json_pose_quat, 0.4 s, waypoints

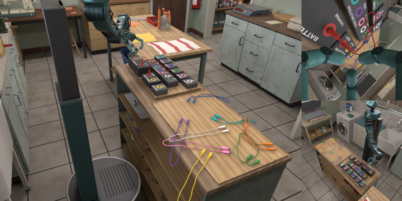R 415 351 1067, 39 -66 -64, 30 -57 76, 25, tips 0 -21 136, 18 10 136, -18 10 136. Base. Camera -161 -1193 1717, 33 77 -54, 92 -39 1
{"arm": {"position": [0.415, 0.351, 1.067], "rotation": [0.405, 0.879, 0.224, 0.118], "gripper": 0.025, "thumb": [0.000, -0.021, 0.136], "index": [0.018, 0.010, 0.136], "middle": [-0.018, 0.010, 0.136]}, "base": [0.000, 0.000, 0.000]}

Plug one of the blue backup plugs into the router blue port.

{"arm": {"position": [0.422, 0.346, 1.089], "rotation": [0.423, 0.883, 0.153, 0.134], "gripper": 0.028, "thumb": [0.000, -0.023, 0.136], "index": [0.018, 0.011, 0.137], "middle": [-0.018, 0.011, 0.137]}}
